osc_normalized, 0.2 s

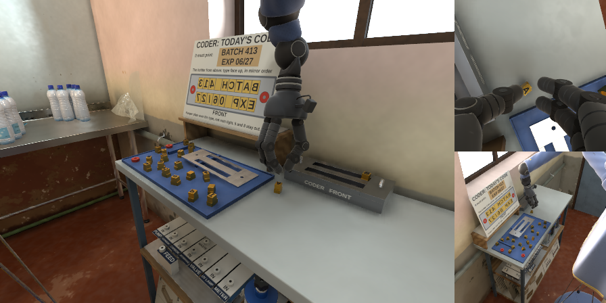R 740 -287 82, -20 -14 -97, -94 30 15, 18, tips 0 -21 176, 15 19 178, -15 19 178. Base. Camera 313 -606 320, 58 73 -36, 78 -63 -2

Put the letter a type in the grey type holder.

[0.028, 0.008, -0.002, 0.058, -0.037, 0.509, 0.75, 0.000, 0.000, 0.000, 0.000, 0.000, 0.000, 0.000, 0.000, 0.000, 0.000, 0.000, 0.000]
